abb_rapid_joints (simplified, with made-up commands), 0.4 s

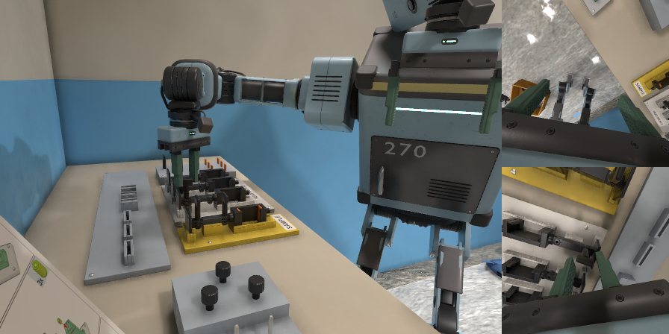R joints -43 99 78 107 93 -92 -56, 446 -470 81, 0 0 -100, 99 -13 1, 34. L joints 147 12 -86 94 116 -98 84, 432 -4 249, 0 0 -100, 0 -100 0, 110. Torso joints 340. Base. Camera 969 -13 300, -84 -47 -27, -49 87 2
T_ROB_R: MoveAbsJ [-42.8,99.0,77.9,107.0,92.9,-92.3,-56.5], v10, fine, tool0;
T_ROB_R: g_MoveTo 34.2;
T_ROB_L: MoveAbsJ [147.0,12.4,-85.6,93.8,115.6,-97.7,84.1], v10, fine, tool0;
T_ROB_L: g_MoveTo 110.0;
Set_torso [339.7];
Set_base [0.0,0.0,0.0];

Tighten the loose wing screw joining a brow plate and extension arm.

T_ROB_R: MoveAbsJ [-40.1,99.0,75.0,106.9,93.5,-91.7,-103.2], v30, fine, tool0;
T_ROB_R: g_MoveTo 0.3;
